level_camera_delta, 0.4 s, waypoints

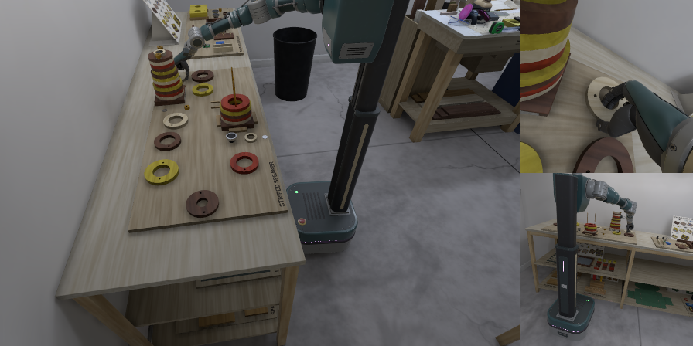R -408 692 1384, 0 100 0, -98 0 18, 28, tips 15 26 125, 24 69 126, 6 68 126, -10 40 66, -21 39 59. Base. Camera 1584, -1 71 70, 100 1 0

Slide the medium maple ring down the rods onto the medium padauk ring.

R500501500500500500481t503526491i498486496m499487494r500500497l501500497 B500500500
